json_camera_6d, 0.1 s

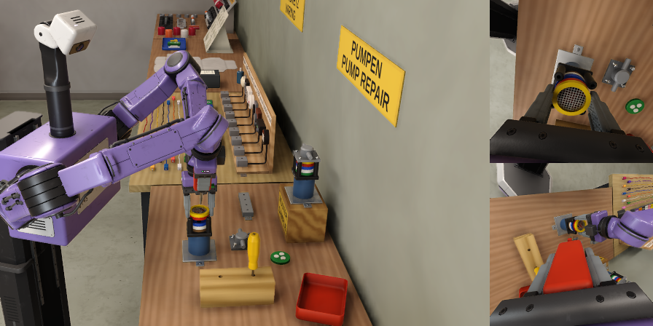R -101 32 1318, -10 51 85, -8 -86 51, 46. L -131 139 1572, -4 90 43, 98 -5 19, 57. Base. Camera 938, 4 -90 -43
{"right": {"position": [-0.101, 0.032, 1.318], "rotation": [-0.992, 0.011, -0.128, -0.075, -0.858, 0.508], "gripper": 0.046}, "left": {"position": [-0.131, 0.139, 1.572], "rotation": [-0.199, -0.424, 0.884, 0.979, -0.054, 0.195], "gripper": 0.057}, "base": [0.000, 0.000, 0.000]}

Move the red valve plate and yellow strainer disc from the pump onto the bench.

{"right": {"position": [-0.102, 0.031, 1.317], "rotation": [-0.992, 0.012, -0.128, -0.075, -0.858, 0.508], "gripper": 0.036}, "left": {"position": [-0.132, 0.099, 1.568], "rotation": [-0.198, -0.423, 0.884, 0.980, -0.054, 0.194], "gripper": 0.052}, "base": [0.000, 0.000, 0.000]}
